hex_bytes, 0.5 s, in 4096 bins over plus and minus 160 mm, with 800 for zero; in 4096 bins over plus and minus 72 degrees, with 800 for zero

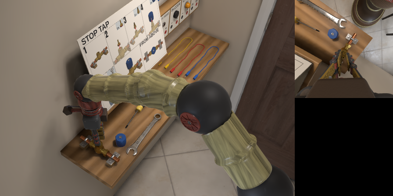R -155 947 656, 2 100 4, 1 4 -100, 14. Camera 1040, 2 74 67, 100 -3 0

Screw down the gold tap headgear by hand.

8038058047F67FEA7BC83
